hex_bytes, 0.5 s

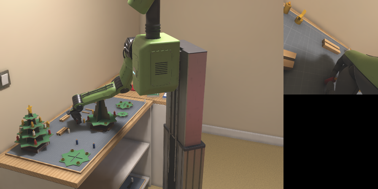R -417 928 1790, 20 97 15, -62 0 79, 1, tips 18 34 106, 19 57 108, 7 44 71, -10 41 62. Base. Camera 949, 0 38 92, 100 1 0

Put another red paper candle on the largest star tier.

7EA7E37647E07D97EAFFB7F28028038008008008008017CB80080D7DB800800800
